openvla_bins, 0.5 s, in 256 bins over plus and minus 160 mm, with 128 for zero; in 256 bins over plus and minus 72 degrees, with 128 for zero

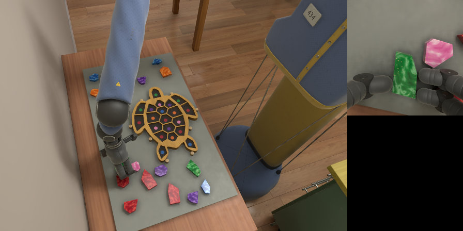R -208 186 972, -6 56 83, 53 72 -45, 34, tips 0 -29 158, 15 27 160, -15 27 160. Camera 1813, 8 -53 -84

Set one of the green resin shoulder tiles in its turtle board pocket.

129 128 127 128 128 128 57 128 128 128 128 128 128 128 128 128
